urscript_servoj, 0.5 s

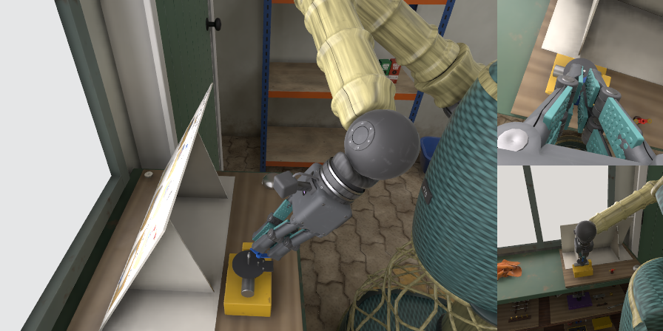R joints 126 1 82 117 87 78 109, 513 266 154, 55 8 -83, 14 -99 0, 7. Torso joints 498. Camera 482 617 580, 15 -78 -61, -98 -19 0
servoj([2.2010, 0.0221, 1.4360, 2.0441, 1.5132, 1.3582, 1.9076])
rq_move(239)
set_torso([0.498])

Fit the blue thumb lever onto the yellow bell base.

servoj([2.1919, 0.0146, 1.4217, 2.0509, 1.4960, 1.3501, 1.9241])
rq_move(254)
